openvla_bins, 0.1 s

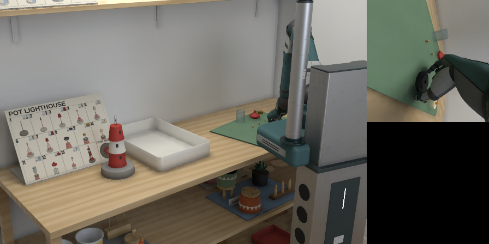R 481 27 2346, 42 69 59, -61 -27 75, 45, tips 15 6 125, 15 88 126, 7 43 74. Base. Camera 833, 0 -94 -33

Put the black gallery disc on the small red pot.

128 128 128 128 128 128 120 128 128 128 128 128 128 128 128 128 128 128 128
